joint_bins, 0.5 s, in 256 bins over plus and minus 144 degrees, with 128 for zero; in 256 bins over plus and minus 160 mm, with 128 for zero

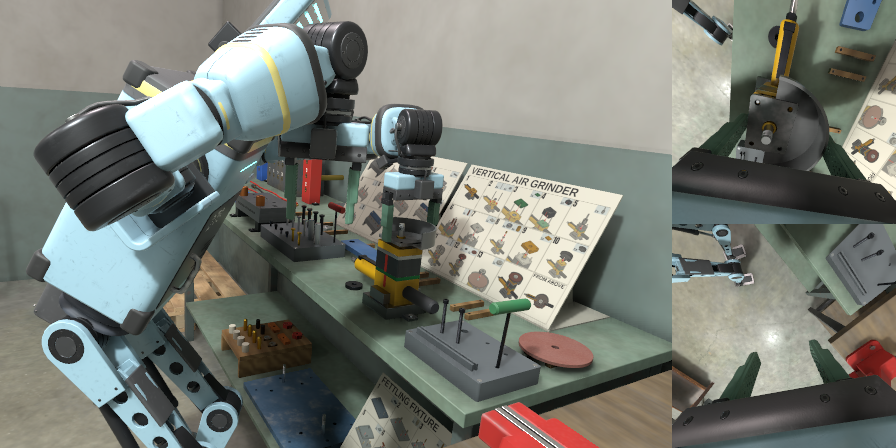R joints 157 78 -93 122 -64 115 -41, 344 -382 258, -1 -1 -100, 100 0 -1, 68. L joints 125 -2 -81 72 -87 100 -166, 508 -71 158, 1 -1 -100, 87 49 1, 96. Torso joints 387. Base. Camera 379 -1048 407, -2 97 -24, 100 3 7

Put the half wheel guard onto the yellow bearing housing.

128 128 128 128 128 128 128 158 127 128 128 128 128 127 128 199 128 128 128 128
